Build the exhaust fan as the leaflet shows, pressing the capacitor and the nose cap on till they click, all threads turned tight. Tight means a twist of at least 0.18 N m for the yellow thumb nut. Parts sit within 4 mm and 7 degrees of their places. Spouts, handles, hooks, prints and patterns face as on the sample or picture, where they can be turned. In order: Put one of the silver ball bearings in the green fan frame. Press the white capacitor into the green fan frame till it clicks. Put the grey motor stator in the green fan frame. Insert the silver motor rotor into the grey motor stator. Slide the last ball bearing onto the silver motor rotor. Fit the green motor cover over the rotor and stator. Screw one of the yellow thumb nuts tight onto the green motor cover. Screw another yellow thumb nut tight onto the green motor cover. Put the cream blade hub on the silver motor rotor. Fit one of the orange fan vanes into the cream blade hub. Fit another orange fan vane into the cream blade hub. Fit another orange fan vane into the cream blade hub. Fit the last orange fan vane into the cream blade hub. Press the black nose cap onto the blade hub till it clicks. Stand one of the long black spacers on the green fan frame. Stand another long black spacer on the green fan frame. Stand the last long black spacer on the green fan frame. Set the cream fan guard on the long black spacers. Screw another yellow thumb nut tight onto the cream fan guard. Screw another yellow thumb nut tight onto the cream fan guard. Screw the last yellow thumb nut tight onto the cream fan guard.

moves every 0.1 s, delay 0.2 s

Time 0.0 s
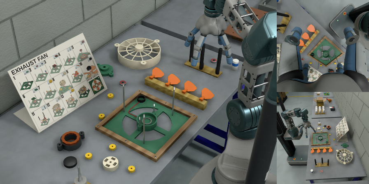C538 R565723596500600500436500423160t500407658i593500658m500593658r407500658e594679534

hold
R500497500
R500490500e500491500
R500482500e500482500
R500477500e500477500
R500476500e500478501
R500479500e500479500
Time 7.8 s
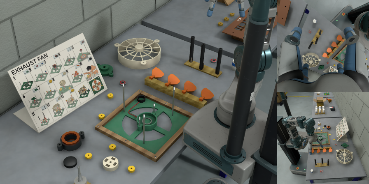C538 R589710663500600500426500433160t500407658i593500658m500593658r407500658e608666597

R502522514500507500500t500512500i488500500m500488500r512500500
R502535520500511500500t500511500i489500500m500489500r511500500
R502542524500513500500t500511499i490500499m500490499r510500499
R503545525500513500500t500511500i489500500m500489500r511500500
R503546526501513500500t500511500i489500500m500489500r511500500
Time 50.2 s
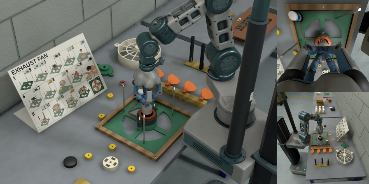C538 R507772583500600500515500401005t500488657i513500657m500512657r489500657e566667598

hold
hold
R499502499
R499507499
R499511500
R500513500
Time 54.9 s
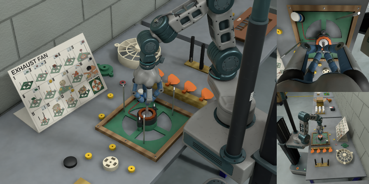C538 R507769584499600500515500401018t500481657i519500657m500519657r481500658e567667598

R483485544500504500500t500494500
R483491545500504500500
R484503542501503500500
R485515539501503500500
R484524539501503500500
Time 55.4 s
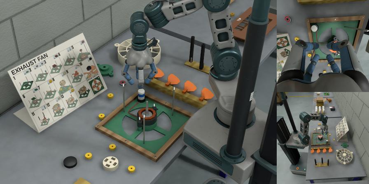C538 R499762604500600499509499400041t500470657i530500657m500530657r470500658e566668602

R484528541500504500500
R483529542500504501500
R483530542501504501500e476519519
R484530541501503501500
R484530542501503501500
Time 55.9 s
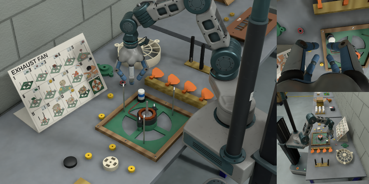C538 R490775626501600499503499400041t500470657i530500657m500530657r470500658e553674609

R483529542501504501500
R483529540501504501500
R487527532
R491523521501501501500
R495513510
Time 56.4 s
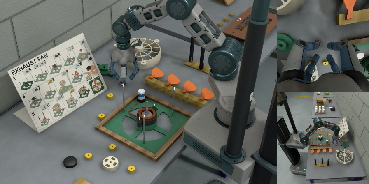C538 R482792649501600499497499400041t500470657i530500657m500530657r470500658e537689623

hold
R500500499500501500500
hold
R500501500500500500500
R500500500
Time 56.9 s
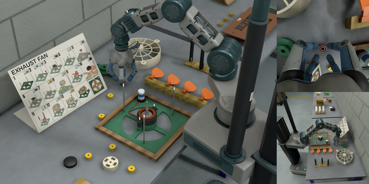C538 R480795651500600500496500400041t500470657i530500657m500530657r470500658e535691625

hold
hold
R500505500
R499510500
R499510500
R500508500
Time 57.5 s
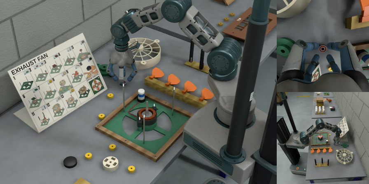C538 R480796651500600500496500400041t500470657i530500657m500530657r470500658e535691625

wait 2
R500500500
hold
Rt500506500i494500500m500495500r506500500
Rt500512500i488500500m500489500r512500500
Rt500512500i488500500m500489500r512500500
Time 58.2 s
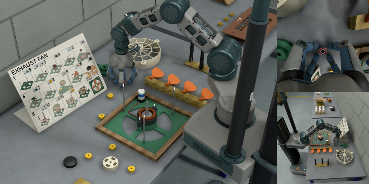C538 R480799651500600500496500400041t500470657i530500657m500530657r470500658e534693625

Rt500505500i490500500m500489500r508500500
Rt500502498i496500497m500496498r505500497
Rt500508495i487500493m500488493r514500492
Rt500514492i480500487m500481488r522500487
Rt500510495i484500492m500485492r517500491
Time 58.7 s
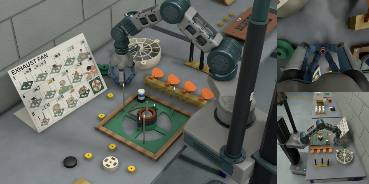C538 R480799651500600500496500400025t500479658i522500658m500523658r478500658e534693625

Rt500503499i492500496m500494497r508500496
Rt500504499i491500496m500492497r509500496
Rt500505498i490500495m500491496r510500495
Ri489500494m500490495r511500494
Rt500506497i488500493m500489494r512500493
R501501499t500507497i486500493m500488494r513500493
R503490493t500508496i485500492m500487493r515500492
R506478485500499500500i484500491m500486492r516500491
